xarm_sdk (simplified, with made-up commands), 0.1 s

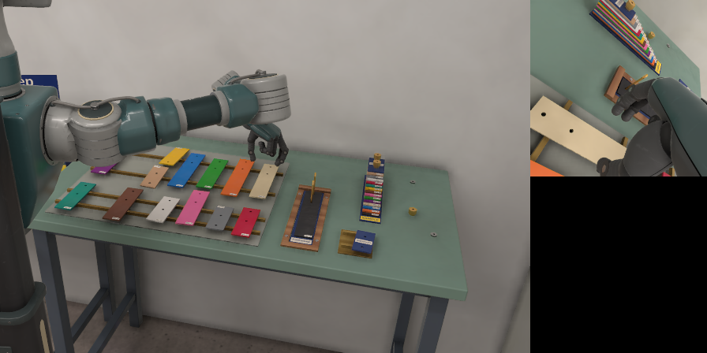R 506 -475 80, -2 1 -100, -18 -98 0, 54, tips 15 12 124, 23 81 125, 6 81 125, -10 40 66, -22 39 60. Base. Camera -862 -474 768, 88 0 -48, 2 -100 4
arm.set_servo_cartesian([506.4, -475.2, 80.3, -179.9, 1.4, -10.4])
arm.set_gripper_position(478)
arm.move_thumb(14.7, 12.2, 124.4)
arm.move_index(23.4, 80.8, 125.3)
arm.move_middle(6.3, 81.5, 125.4)
arm.move_ring(-9.7, 40.5, 65.7)
arm.move_little(-21.6, 39.4, 59.5)
base.move(0.0, 0.0, 0.0)

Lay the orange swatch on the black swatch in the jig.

arm.set_servo_cartesian([535.5, -435.9, 64.3, -180.0, 0.8, -10.9])
arm.set_gripper_position(479)
arm.move_thumb(14.9, 12.0, 124.6)
arm.move_index(23.4, 80.1, 125.3)
arm.move_middle(6.1, 81.9, 125.4)
arm.move_ring(-9.8, 40.5, 65.8)
arm.move_little(-21.4, 39.4, 59.6)
base.move(0.0, -0.2, 0.0)
